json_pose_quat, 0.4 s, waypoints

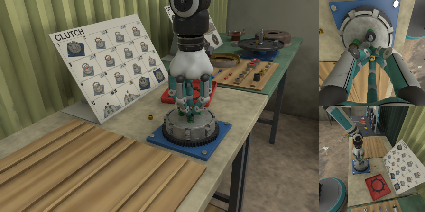R 558 4 99, 0 0 -100, -49 87 0, 13, tips 0 -14 147, 13 -4 147, 9 12 147, -8 12 148, -14 -4 147. Camera 331 532 398, 46 -76 -45, -87 -49 -6
{"arm": {"position": [0.558, 0.004, 0.099], "rotation": [0.000, -0.254, 0.967, 0.002], "gripper": 0.013, "thumb": [0.000, -0.014, 0.147], "index": [0.013, -0.004, 0.147], "middle": [0.009, 0.012, 0.147], "ring": [-0.008, 0.012, 0.148], "little": [-0.014, -0.004, 0.147]}}

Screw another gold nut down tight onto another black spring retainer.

{"arm": {"position": [0.557, 0.004, 0.100], "rotation": [0.000, 0.135, 0.991, 0.001], "gripper": 0.000, "thumb": [0.000, 0.001, 0.138], "index": [-0.006, 0.002, 0.134], "middle": [-0.003, -0.004, 0.134], "ring": [0.005, -0.007, 0.133], "little": [0.006, 0.002, 0.134]}}
